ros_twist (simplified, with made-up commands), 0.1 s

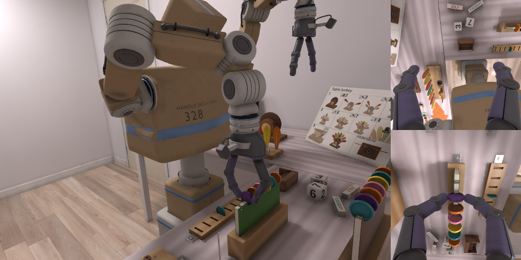R 420 -221 139, 0 0 -100, -100 1 0, 27, tips 0 -22 146, 0 21 147. L 371 173 384, 0 0 -100, 0 -100 0, 126, tips 0 75 146, 0 -74 147. Base. Camera 718 -642 424, -71 66 -25, 70 71 -8

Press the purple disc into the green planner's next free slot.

right_twist: {linear: {x: 0.000, y: 0.000, z: 0.000}, angular: {x: 0.00, y: 0.00, z: 0.00}}
right_gripper: {position: 0.012}
right_thumb: {thumb_x: 0.000, thumb_y: -0.034, thumb_z: 0.008}
right_index: {index_x: 0.000, index_y: 0.044, index_z: 0.016}
left_twist: {linear: {x: 0.000, y: 0.000, z: 0.000}, angular: {x: 0.00, y: 0.00, z: 0.00}}
left_gripper: {position: 0.126}
left_thumb: {thumb_x: 0.000, thumb_y: 0.000, thumb_z: 0.000}
left_index: {index_x: 0.000, index_y: 0.000, index_z: 0.000}
cmd_vel: {linear: {x: 0.000, y: 0.000}, angular: {z: 0.00}}
